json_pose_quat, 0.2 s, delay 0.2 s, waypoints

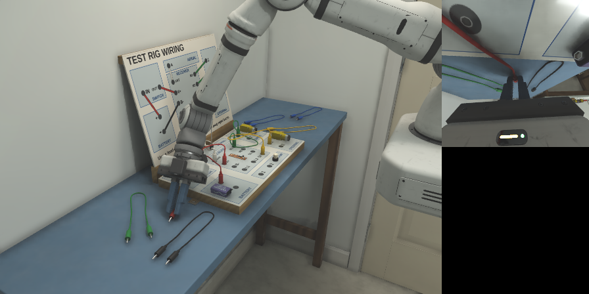R 569 346 841, -14 63 -76, -98 -22 0, 10. Base. Camera 91 908 1346, 48 -77 -43, -85 -53 0
{"arm": {"position": [0.569, 0.346, 0.841], "rotation": [0.214, -0.733, 0.588, 0.268], "gripper": 0.010}, "base": [0.000, 0.000, 0.000]}

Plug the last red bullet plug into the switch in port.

{"arm": {"position": [0.569, 0.346, 0.881], "gripper": 0.000}, "base": [0.001, 0.000, 0.000]}
